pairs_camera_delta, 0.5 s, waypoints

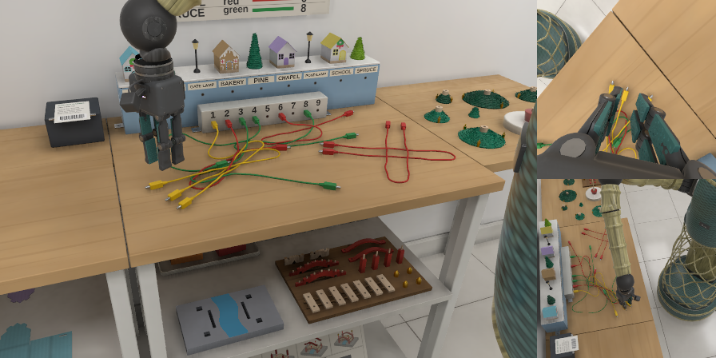R -190 -47 849, -1 86 52, -77 -34 54, 26. Camera 1299, 2 -86 -51

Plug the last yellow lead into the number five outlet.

position x=+19 y=+53 z=+59 rotation rx=+0.0 ry=+1.2 rz=+0.7
